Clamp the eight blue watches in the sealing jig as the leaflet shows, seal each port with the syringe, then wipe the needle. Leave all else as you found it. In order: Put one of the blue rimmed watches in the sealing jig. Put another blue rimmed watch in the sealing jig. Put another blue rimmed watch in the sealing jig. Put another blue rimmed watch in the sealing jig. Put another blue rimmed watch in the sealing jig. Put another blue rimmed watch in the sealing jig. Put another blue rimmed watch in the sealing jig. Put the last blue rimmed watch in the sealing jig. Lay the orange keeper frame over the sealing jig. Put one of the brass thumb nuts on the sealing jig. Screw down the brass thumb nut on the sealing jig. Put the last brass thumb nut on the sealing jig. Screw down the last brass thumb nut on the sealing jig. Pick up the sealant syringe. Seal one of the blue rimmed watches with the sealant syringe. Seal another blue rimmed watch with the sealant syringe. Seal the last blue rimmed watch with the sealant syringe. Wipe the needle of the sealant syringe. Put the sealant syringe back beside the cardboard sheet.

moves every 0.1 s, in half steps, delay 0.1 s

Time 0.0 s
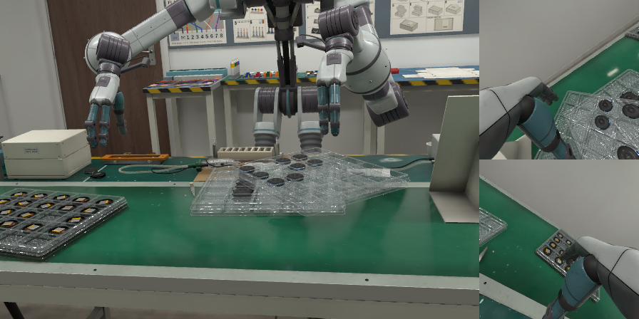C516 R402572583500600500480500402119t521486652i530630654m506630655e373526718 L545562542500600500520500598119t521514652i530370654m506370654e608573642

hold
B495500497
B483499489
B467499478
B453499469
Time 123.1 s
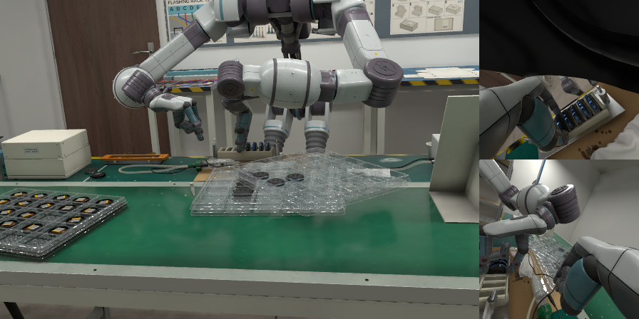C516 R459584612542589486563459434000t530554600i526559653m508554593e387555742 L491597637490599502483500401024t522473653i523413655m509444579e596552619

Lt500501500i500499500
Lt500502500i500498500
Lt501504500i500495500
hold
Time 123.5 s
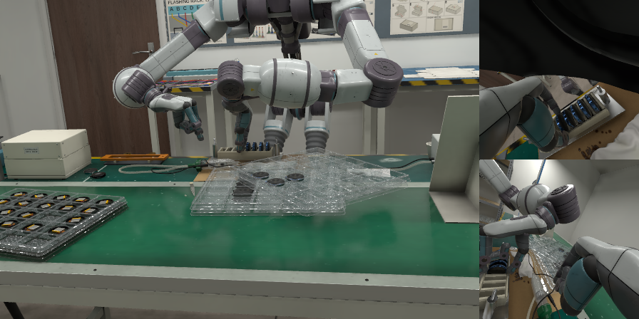C516 R459584612543589486563459434000t530554600i526559653m508554593e387555742 L491597637490599502483500401026t522475653i523412655m509444579e596552619

Lt500501500
Li499499500m500501506
Lm500500507
Lm500500507
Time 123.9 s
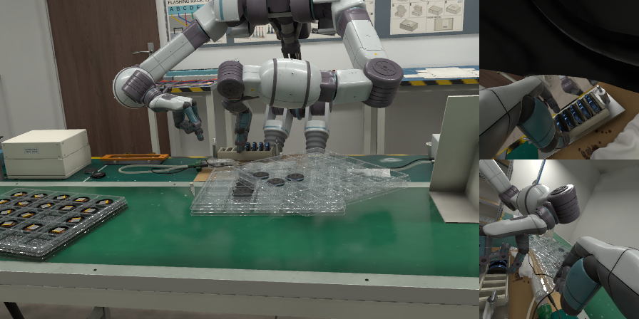C516 R459584612543589486563459434000t530554600i526559653m508554593e387555742 L491597637490599502483500401030t522476653i522408655m509445584e596552620

Lm499500507
Lm499501506
Lm500501505
L500496500m500500502
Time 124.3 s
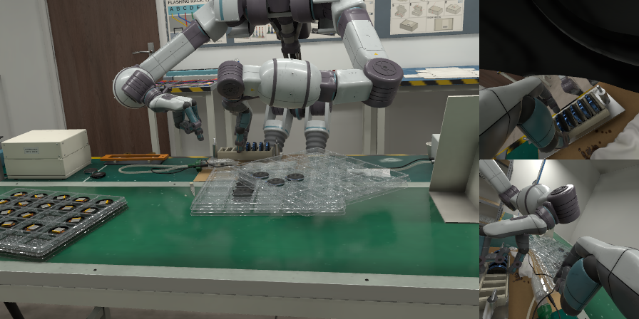C516 R459584612543589486563459434000t530554600i526559653m508554593e387555742 L491597637490599502483500401030t522476653i522407655m508446591e596552620

L500488500t499500500m500500502
L502472498500498500500m500500501
L501454496500496500500
L504442479501486496500
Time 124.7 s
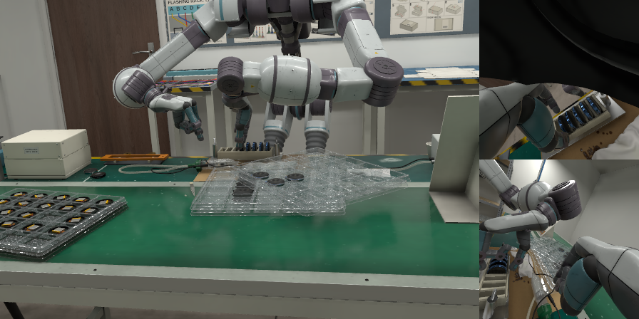C516 R459584612543589486563459434000t530554600i526559653m508554593e387555742 L491593637490599502484500401030t521476653i522407655m508446593e596551619

L509440455504470491500i500501500
L515450423505450487500t500499500
R504500497500502500500 L519462396507434484500e541470490
R513496485502516500500 L522470381508424482500e545468491
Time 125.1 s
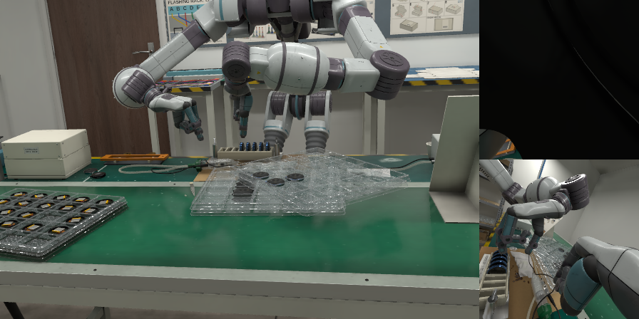C516 R459584612543589485563459434000t530554600i526559653m508554593e387555742 L493582625497600502511503401029t521476653i522408655m509446593e599546616

R524492468502532500500 L525472376508422482500i500501500e543470491
R532488459502542498500 L523478393507432484500t500498500i500503500e536476495
R536484456500546498500 L519484414505444487500t500499500i500501500e526480497
R538482455500548498500 L514484428504452489500e520482498
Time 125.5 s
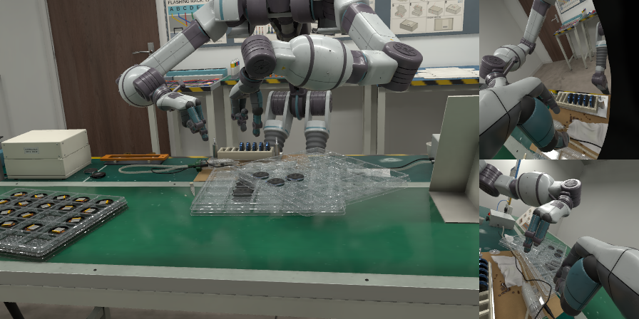C516 R464582605539589478546460421000t530554600i526559653m508554593e387555741 L498577602507599510559504419027t521475653i522410655m509446593e607540614

R538484455500548498500e551564479 L512488430504456491500e518484496
R539486451500550498500 L514494430507456492500
R540484447500554498500 L517500425507454494500
R542482444500556498500e606592449 L519502423509452496500
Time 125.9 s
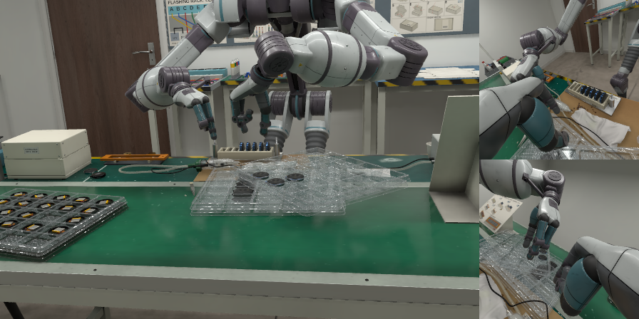C516 R471579595532589467517461410000t530554600i526559653m508554593e396565736 L501575588510598518582502443027t521475653i522409655m509446593e610536614

R548492435500560500500e601568426 L521508414512446498500
R558496423500566500500e595540397 L524514401514438499500
R569506410502570500500e595516368 L528522388518430498500
R579514398502572500500e599492345 L532526381520424500500
